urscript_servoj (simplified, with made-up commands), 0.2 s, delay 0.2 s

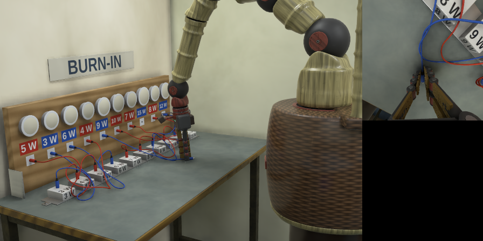R joints 31 50 17 92 -13 23 138, 510 -313 801, -8 -5 -100, 39 -92 2, 10. Torso joints 330. Base. Camera 238 1284 1309, 17 -96 -22, -98 -17 -3
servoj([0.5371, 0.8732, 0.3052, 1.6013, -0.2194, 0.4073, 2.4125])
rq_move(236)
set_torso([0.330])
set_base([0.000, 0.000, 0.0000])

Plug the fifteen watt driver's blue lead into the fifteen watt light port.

servoj([0.5371, 0.8418, 0.3009, 1.6198, -0.2104, 0.4246, 2.3938])
rq_move(255)
set_base([0.000, 0.000, -0.0002])
